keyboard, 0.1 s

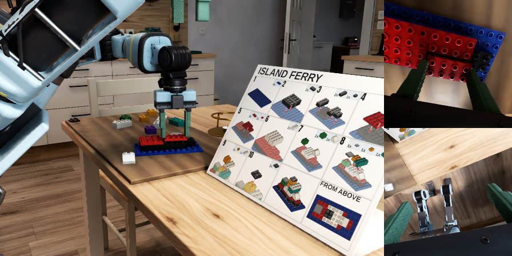R -5 -30 665, 0 100 0, 35 0 -94, 110. L -47 275 1028, 0 100 0, 97 0 23, 57. Base. Camera 341, 0 25 97, 100 0 0

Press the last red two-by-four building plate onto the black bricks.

L> f1 x12
